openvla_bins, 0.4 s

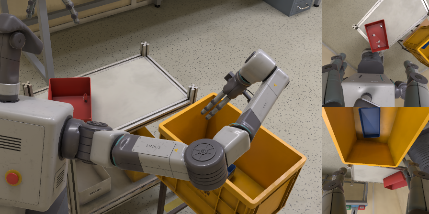R 196 -16 1479, -41 47 79, -60 51 -61, 126, tips 0 -75 145, 12 74 147, -12 74 147. L -339 -287 1373, -8 73 68, 98 17 -7, 126, tips 0 75 145, 12 -74 147, -12 -74 147. Camera 1879, 7 -73 -68

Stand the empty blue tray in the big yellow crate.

done
